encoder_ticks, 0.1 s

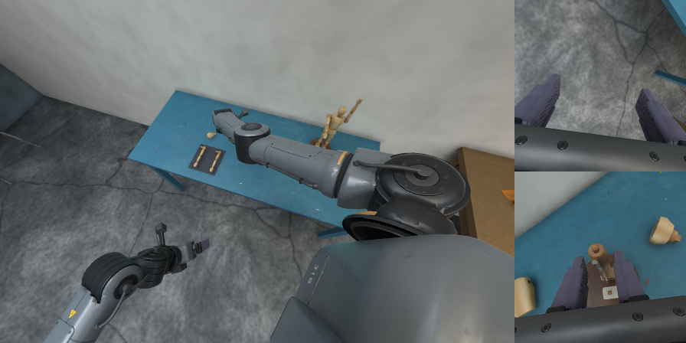R joints 68 -2 114 33 33 47 145, 559 -533 140, -19 -69 -70, -96 26 0, 34. L joints 74 35 -95 113 -66 -15 -60, 387 67 236, 1 -26 -97, -67 -72 18, 94. Torso joints 461. Base. Camera 193 -50 912, 22 -34 -91, -83 -55 0
2818,2030,3350,2425,2421,2586,3693,34,2888,2446,962,3330,1296,1880,1370,94,461,0,0,2048

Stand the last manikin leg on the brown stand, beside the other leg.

2843,1998,3329,2481,2450,2566,3680,34,2888,2445,962,3330,1296,1880,1370,94,461,0,0,2048
